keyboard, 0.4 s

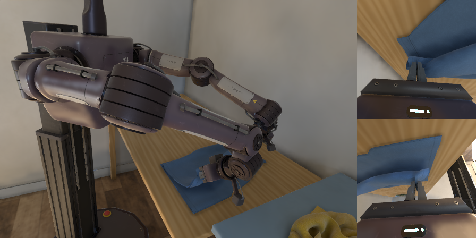R 126 432 562, -33 70 63, -89 0 -47, 5. L 385 456 822, 11 86 50, -98 19 -10, 2. Base. Camera 528, 4 39 92, 100 -9 0

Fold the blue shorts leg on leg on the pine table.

R> a1 z48 L> x2
